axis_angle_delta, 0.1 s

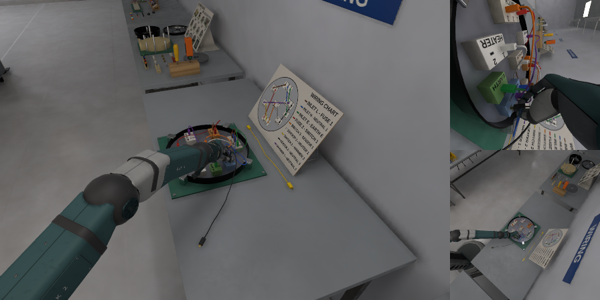R 692 -556 74, 6 -67 -74, 100 -1 9, 0, tips 13 38 124, 21 58 126, 7 45 63. Base. Camera -50 -339 766, 74 -20 -65, -26 -97 0

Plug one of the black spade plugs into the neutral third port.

position: 0.0 0.0 0.3; rotation: 0.97 -0.25 0.00 0.5; thumb: 0.3 1.6 -0.6; index: -0.2 -1.7 -0.7; middle: 0.0 0.0 0.0
base: 0.0 0.0 0.0
